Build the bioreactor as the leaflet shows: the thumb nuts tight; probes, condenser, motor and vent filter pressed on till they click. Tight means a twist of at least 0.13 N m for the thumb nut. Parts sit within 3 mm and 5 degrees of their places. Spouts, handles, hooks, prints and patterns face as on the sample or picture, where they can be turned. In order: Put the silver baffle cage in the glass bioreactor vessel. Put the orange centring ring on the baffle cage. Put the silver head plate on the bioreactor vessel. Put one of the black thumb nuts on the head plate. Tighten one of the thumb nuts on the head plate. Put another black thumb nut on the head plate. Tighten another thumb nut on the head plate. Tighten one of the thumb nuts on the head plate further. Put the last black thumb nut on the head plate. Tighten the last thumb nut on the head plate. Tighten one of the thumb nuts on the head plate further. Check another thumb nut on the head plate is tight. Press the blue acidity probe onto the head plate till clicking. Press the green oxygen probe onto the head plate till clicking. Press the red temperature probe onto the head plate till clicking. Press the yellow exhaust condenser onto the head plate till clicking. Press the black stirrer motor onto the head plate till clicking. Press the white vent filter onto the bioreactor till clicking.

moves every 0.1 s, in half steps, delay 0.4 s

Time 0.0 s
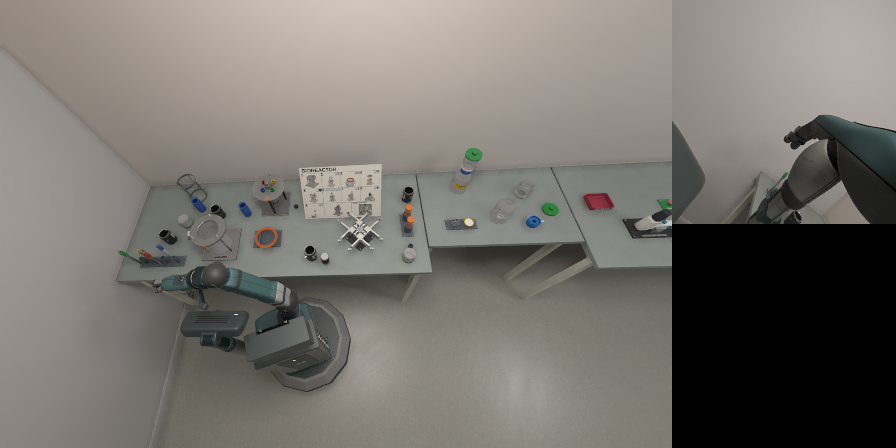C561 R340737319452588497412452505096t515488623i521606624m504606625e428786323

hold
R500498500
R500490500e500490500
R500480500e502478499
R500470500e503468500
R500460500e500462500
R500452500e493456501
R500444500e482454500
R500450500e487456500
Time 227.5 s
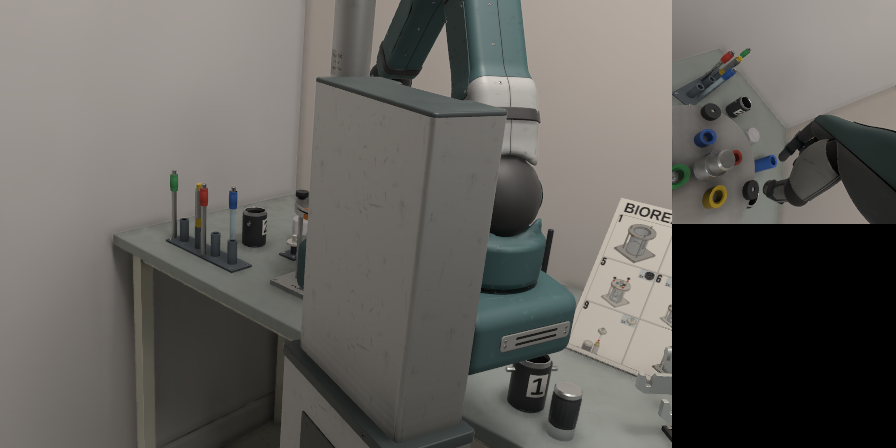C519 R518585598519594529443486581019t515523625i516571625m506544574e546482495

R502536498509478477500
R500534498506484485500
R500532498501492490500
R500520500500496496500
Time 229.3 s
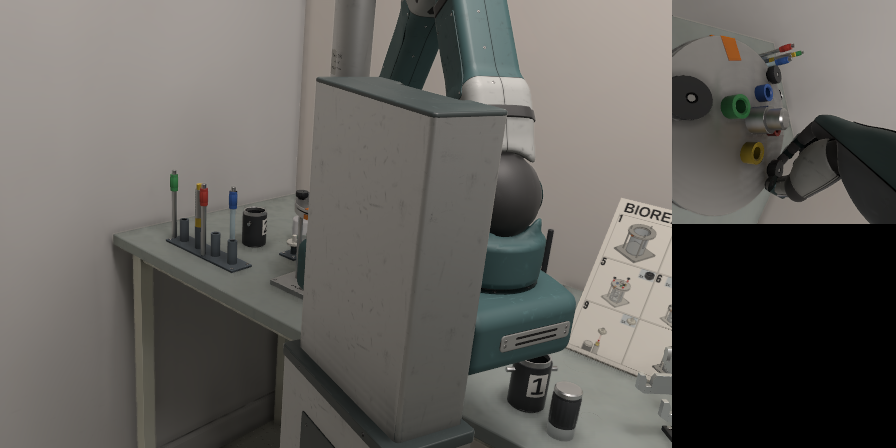C519 R522599599535582545421501561010t515529625i515565626m506544574e543487505

Rm500500497
Rm500500497
Rm500500497
Rt504538481m500500497
hold
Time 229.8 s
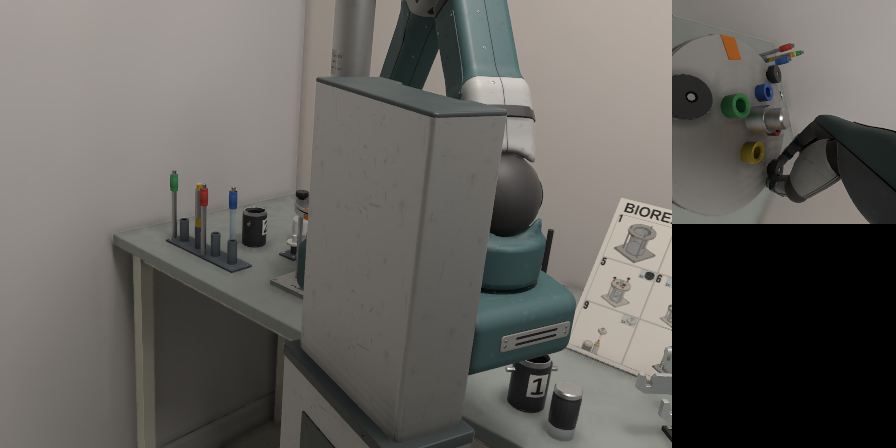C519 R522599600535582545421501561007t516531624i515562625m506544570e543487505

R500498502493506505500m500500497
R500496502487514511500
R500496504484518514500m500500497
R502496504484520516500
R502496504484522516500
R502496504484524516500
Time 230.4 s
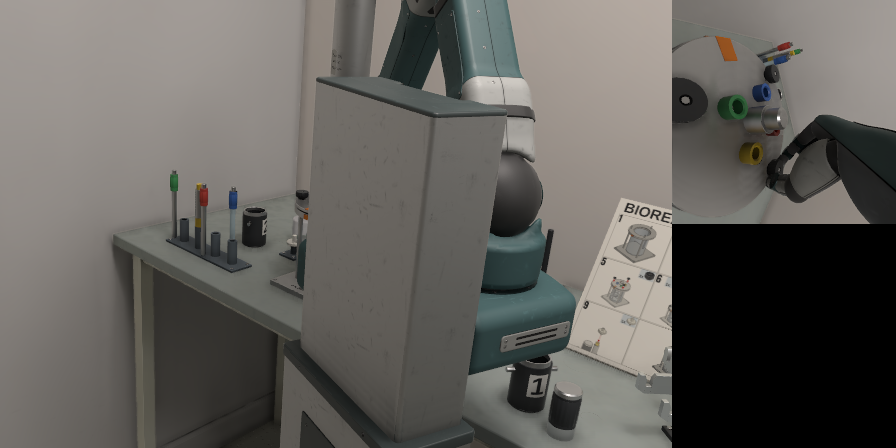C519 R522599600535584541423501563007t516531624i515562625m507544566e543487505

R504496504486524517500
R504496504488526517500
R506496505488526519500t509539481m500501499
R506496505488528519500
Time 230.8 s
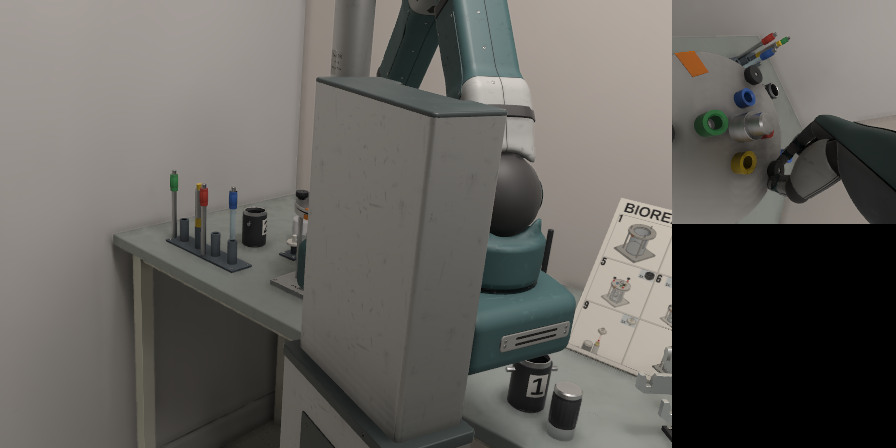C519 R522599600530592526433501574007t513531624i516562625m507544563e544488505

R508496503488530519500
R508498503490530519500t513539481
R508498503492530519500t515540481
R510496503492532519500
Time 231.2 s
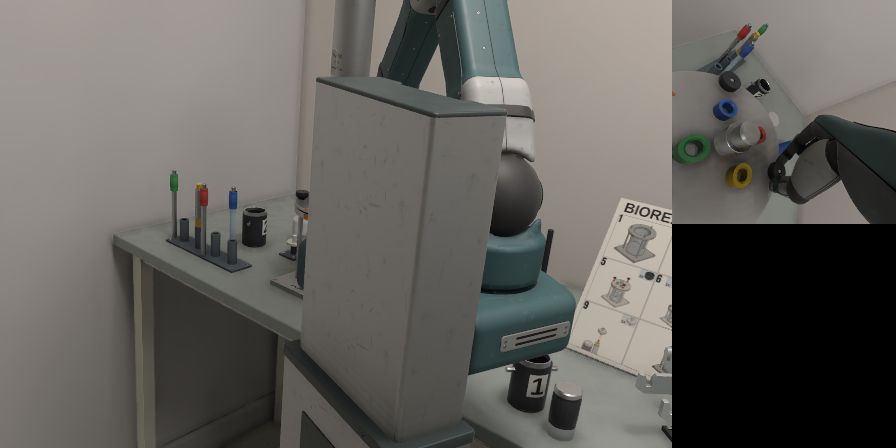C519 R522599600522596514446500584007t510530624i516561625m507544563e544488506

R510498501494532521500t518539480i506467482
R510498501496532522500
R512498499496532522500t521540480
R512498499496532522500
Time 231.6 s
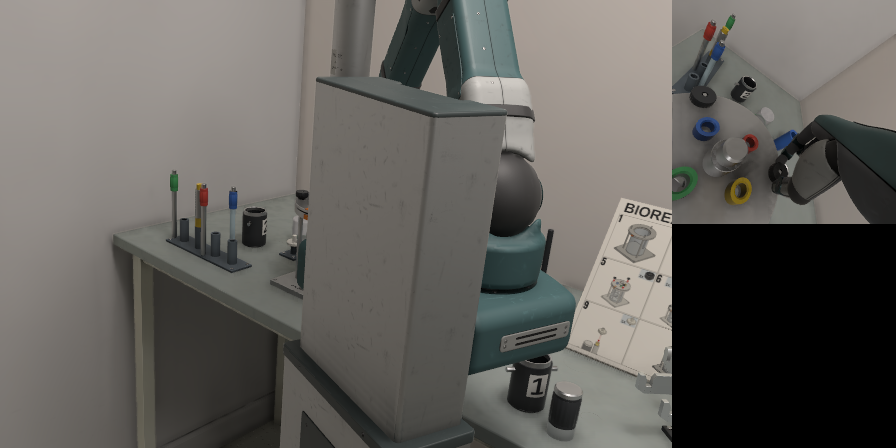C519 R521599600508600503468500595007t506531623i517560624m507545562e545489507

R514498499498532522500t524539480
R514498498500532522500
R514500498502530522500t528539480
R511500495502528522500
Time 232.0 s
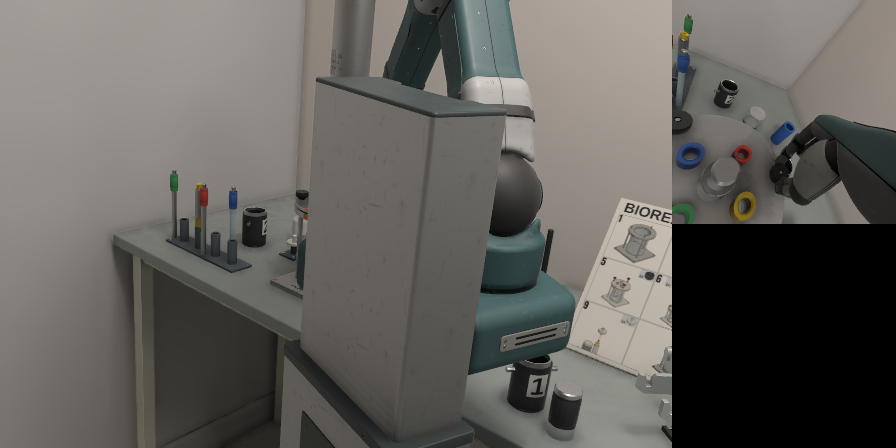C519 R521599600492600499490500599005t502532622i517560624m507545562e546489507

R511500495504528523500
R511502495504526523500
R511502495506526521500
R511502495506524521500
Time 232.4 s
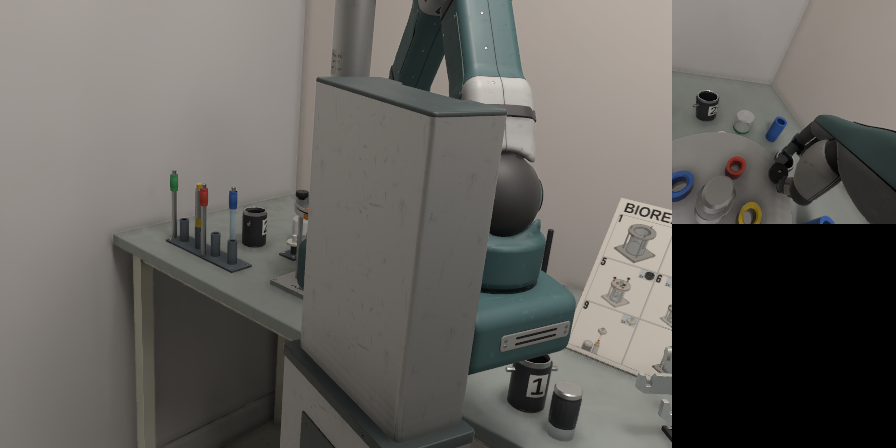C519 R522599600477597503512500599003t502534622i517560624m507545562e547488507

R511502495508524521500t519532486i505466481
R511504495508522521500
R511504495505514513500
hold
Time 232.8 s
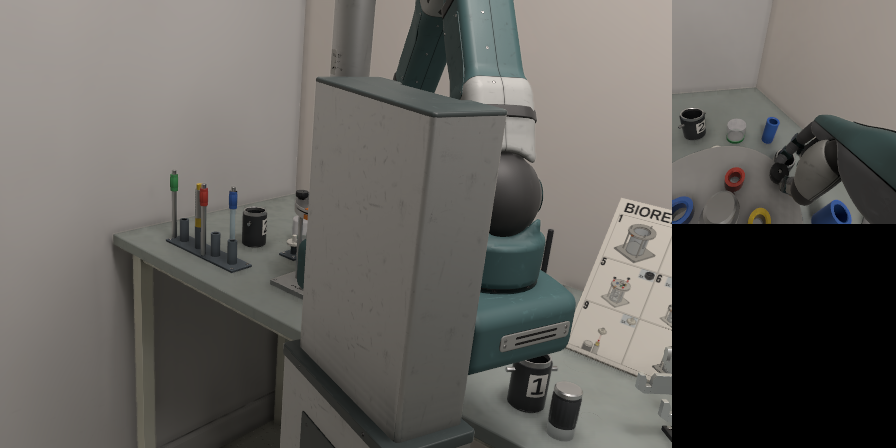C519 R522599600463592512529500596001t500537620i518560625m507545562e547488506

hold
hold
R502500498500500500500
hold
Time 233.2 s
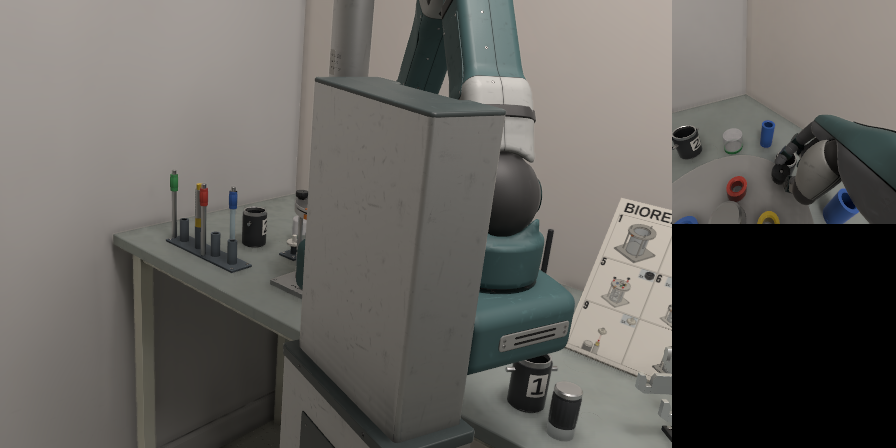C519 R522599600455587520539500592000t496540618i518560625m507545562e547487506

R504500498
hold
R502500500500500500500
hold
hold
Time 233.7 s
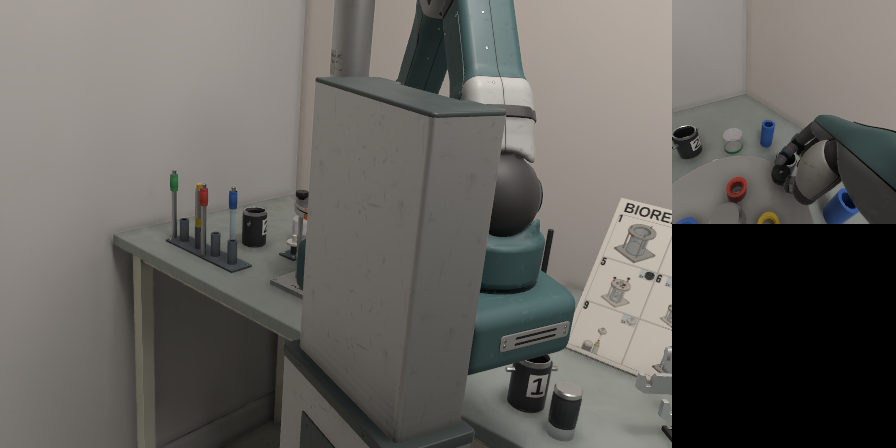C519 R522598600455587519539501592000t496540618i518559625m507545562e547487506

R502500498
Rt520528488i504468481
Rt517518495i502478489m500499503
Rt519498504i500497498m500499506
Rt517485506i498510501m500497509
Rt516484505i498512500m500499508
Rt518485504i497511500m500500506
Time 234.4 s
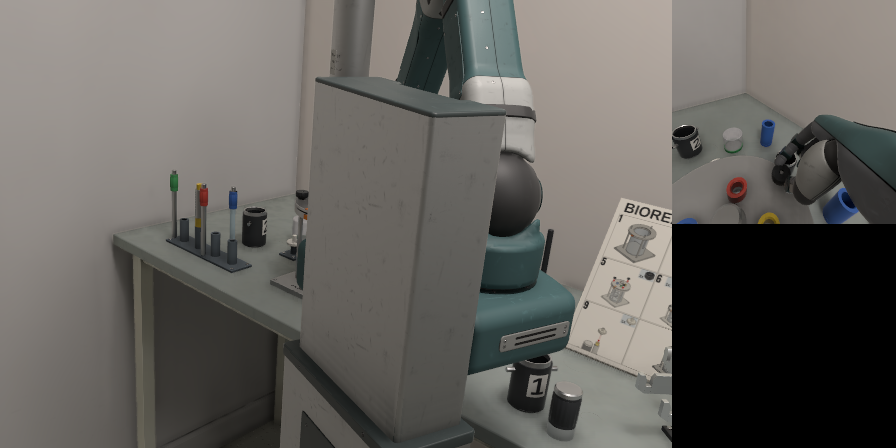C519 R522598600455587518540501592000t495540618i518559625m507545562e547488506

Rt517489502i497505500
Rt507497501i498500500
Rt500502500
Ri500498500
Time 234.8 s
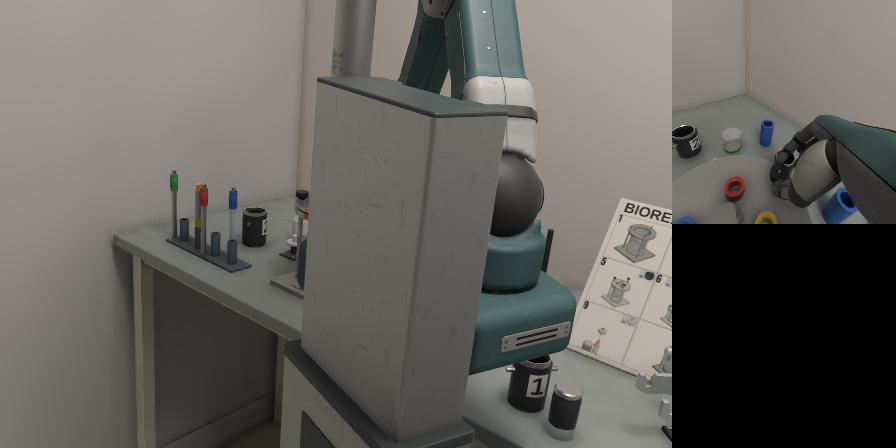C519 R522598600455587519540501592010t505529623i517566625m507542571e547487506

Rt497503500
hold
hold
hold
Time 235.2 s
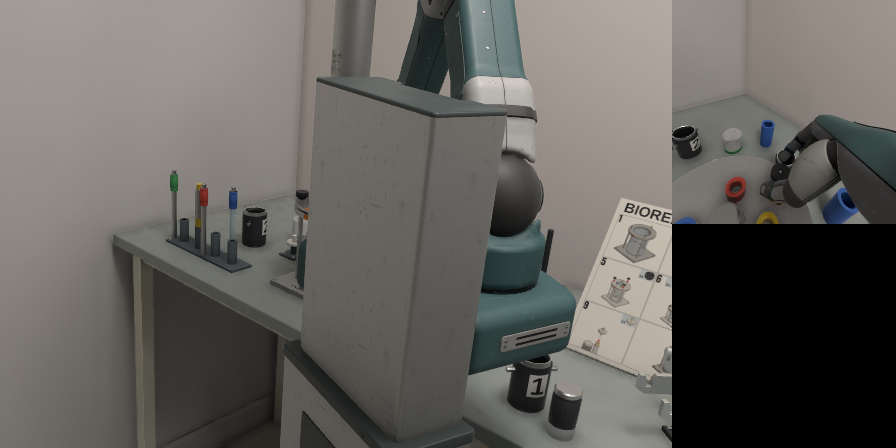C519 R522598600455587519540501592020t517522625i515571625m507543574e547487506

R504488498502502500500
R509474495
R507458495
R502452496
R500456500
R500468500
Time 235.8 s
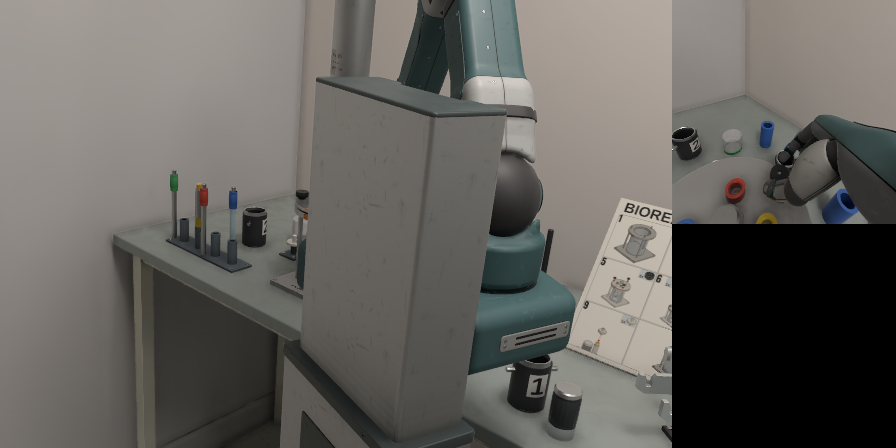C519 R522598600455587519540500592018t515524625i515570625m507543574e547487505

R500482500
hold
hold
hold
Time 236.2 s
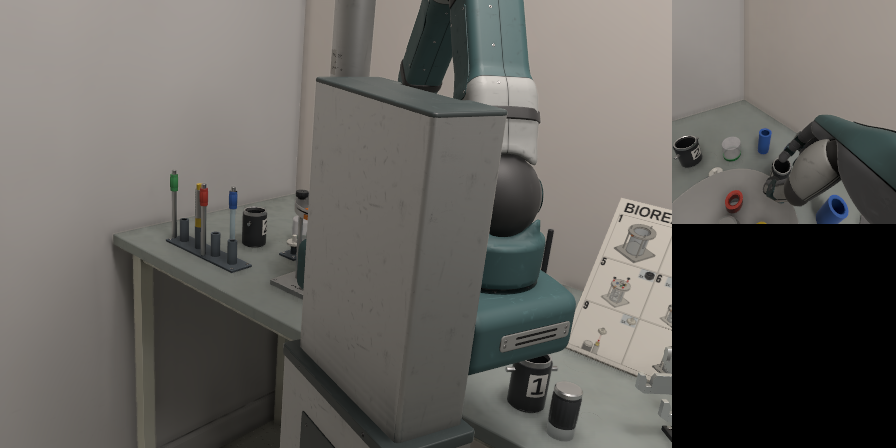C519 R523588600455587520540500592018t515524625i515570625m507543574e549483499

Rt500499500i500502500m499500501
Rt500491501i501511502m499501511
Rt499479502i504523502m498515535
Rt500470499i504526500m498537547
R500500500t500473497i505522498m499557538
Ri506514497m502545518
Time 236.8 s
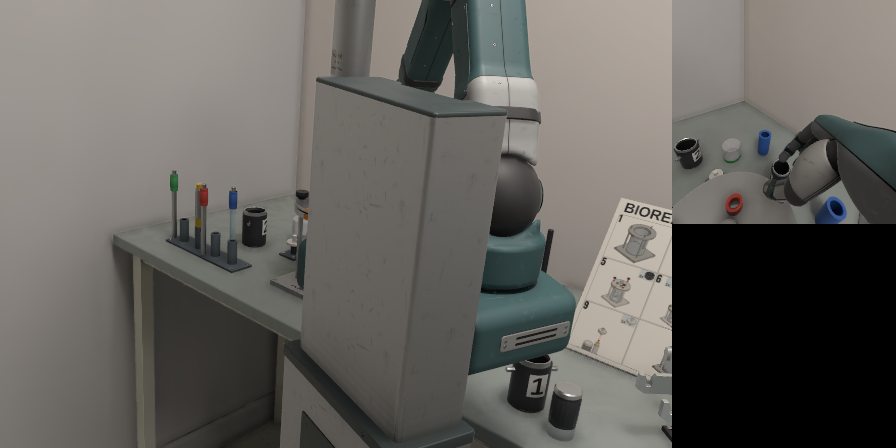C519 R523586600455587520540500592018t515524625i515570625m507543574e549483498

Rm502527502
Rm502513499
hold
B499500498
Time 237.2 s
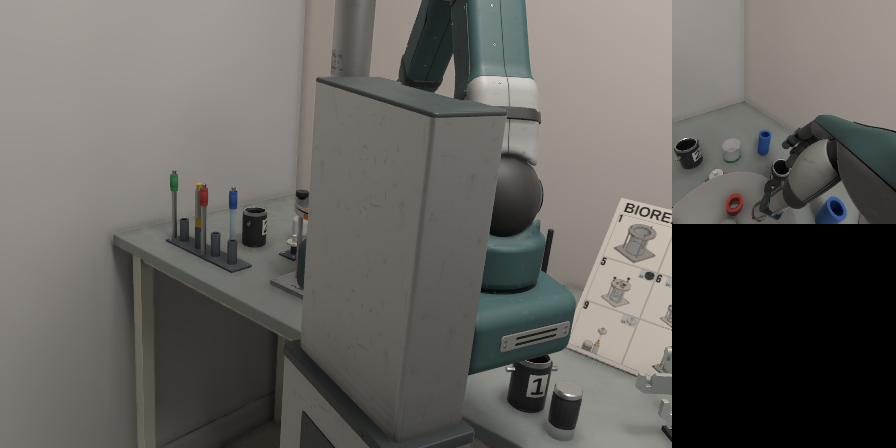C519 R523586600455587520540500592076t515496625i519598626m504576623e549483498

B498500493
B495500484
B492500474
B489500464
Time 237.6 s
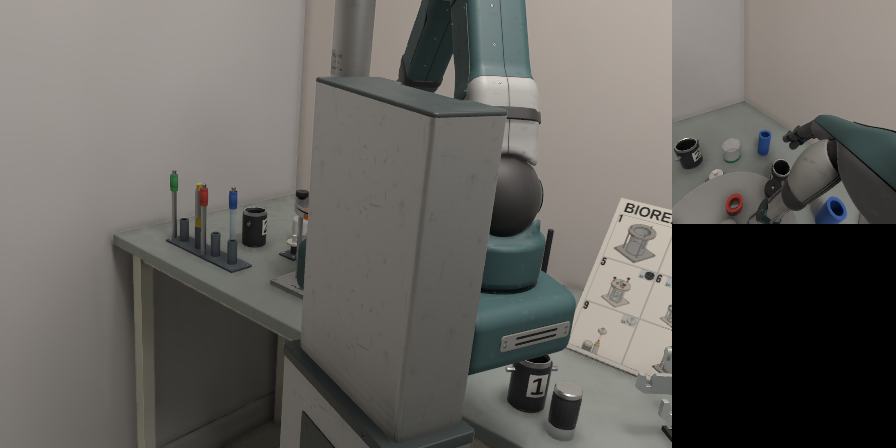C519 R523586600455587520540500592096t515488623i524605625m506604625e549483498

R500500500 B486501455
R502500500 B483501447
B481501441
R500498498 B479501436
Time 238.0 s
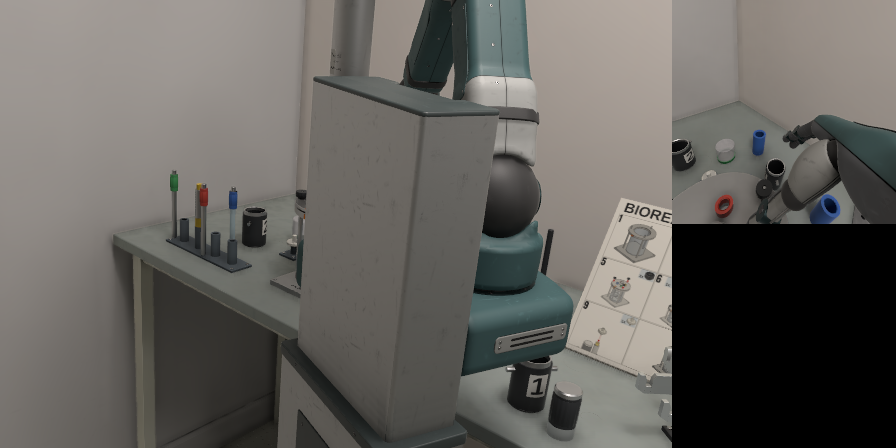C519 R526586600455587521543500590096t515488623i524605624m507606625e549483497

R502500498 B478501429
B476502424
B475502420
B474502419
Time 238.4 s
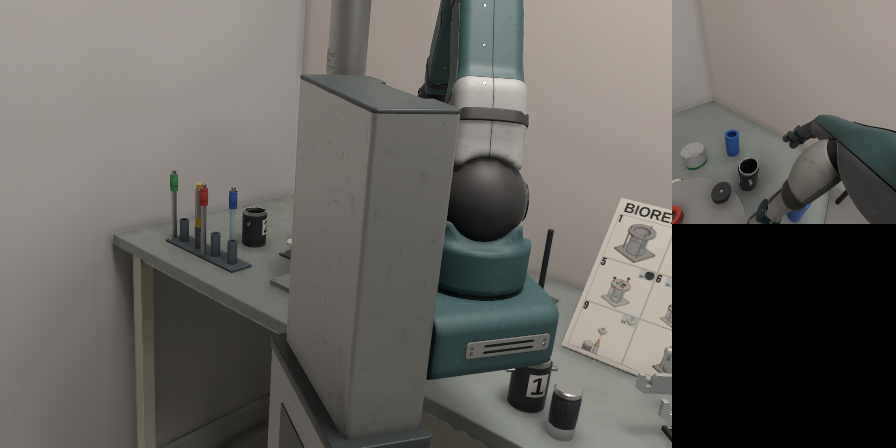C519 R544586597459587528557500582096t515488623i524605624m507606625e550483492

B474502419
R502500500 B473502417
B473502417
B474502418
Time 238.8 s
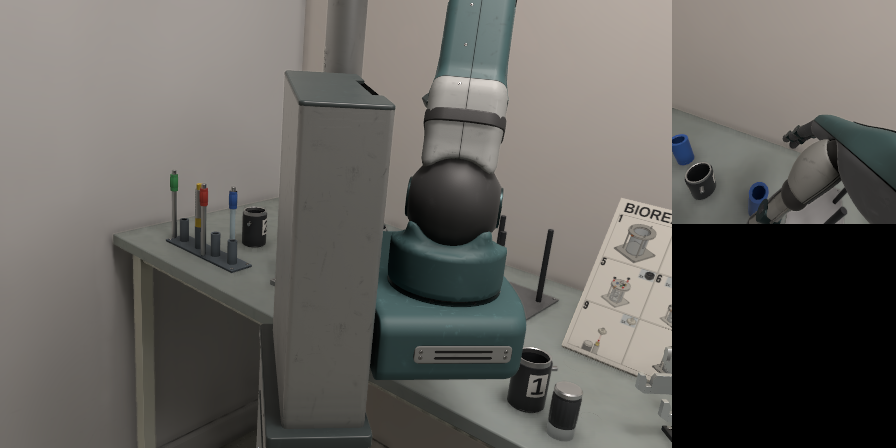C519 R564587590466587536572500570096t515488623i524605624m507606625e549483485

B476502422
B477502425
B478502431
B479502437
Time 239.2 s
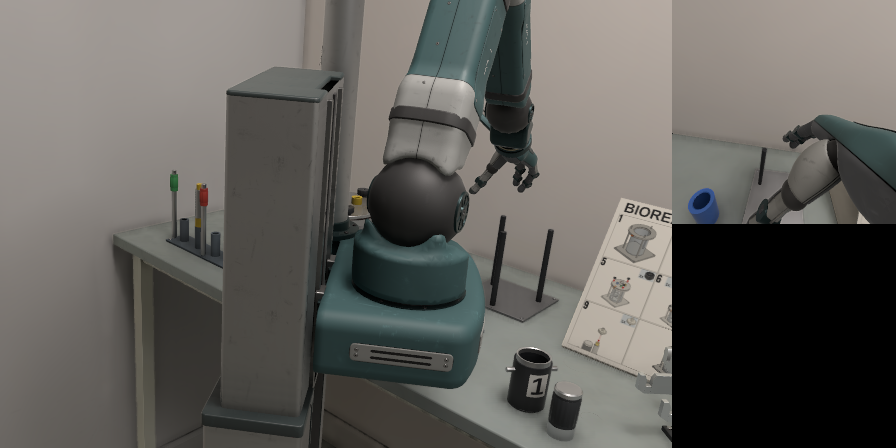C519 R586587577475587543586500550096t515488623i524605624m507606625e547483479

B481501443
R500500500 B484501451
R500500500 B487501457
B489501465
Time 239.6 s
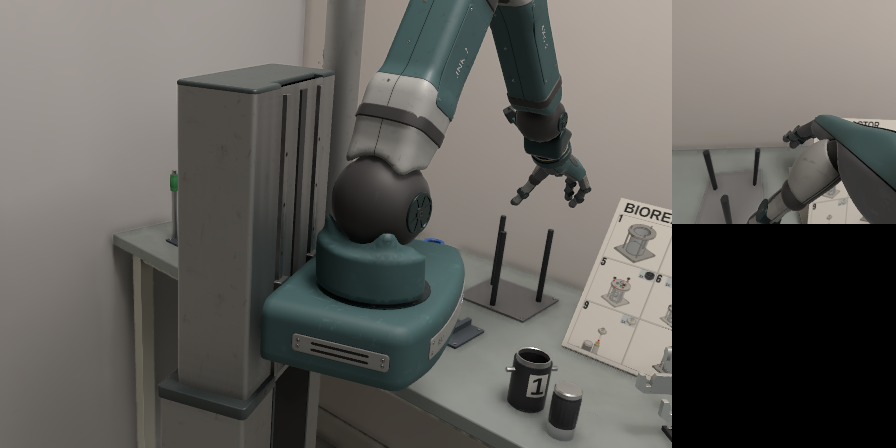C519 R604587559486587547596500529096t515488623i524605624m507606625e543483473

R500500500 B492501475
B495501485
R500500502
B496501501
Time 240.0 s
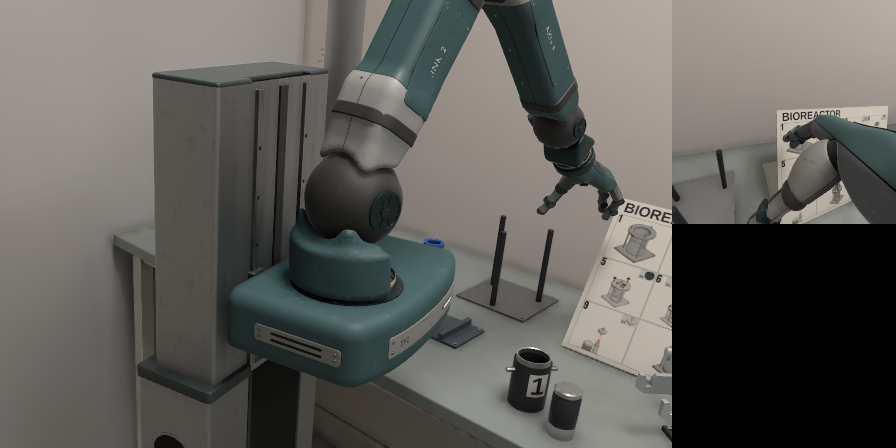C519 R614587544494587549599500512096t515488623i524605624m507606625e540483470

B488501507
B478500514
B470500522
R496498502 B462499528
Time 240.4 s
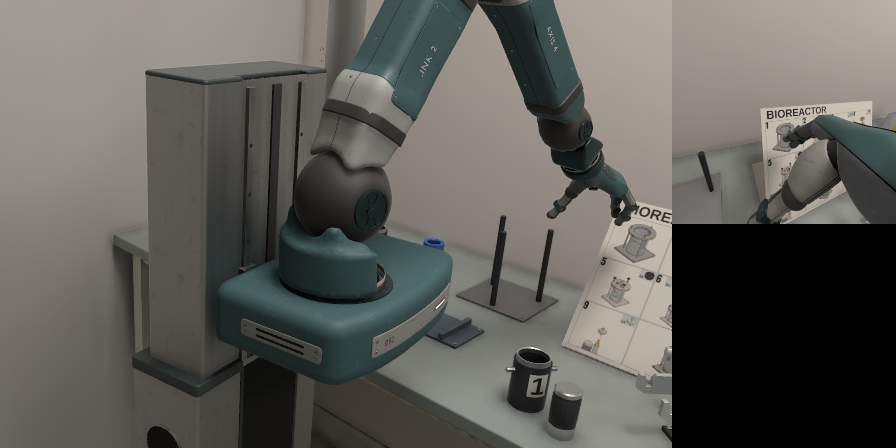C519 R617587539497587549600500507096t515488623i524605624m507606625e539483469

B454499532
B447499536
B441498539
B437497543
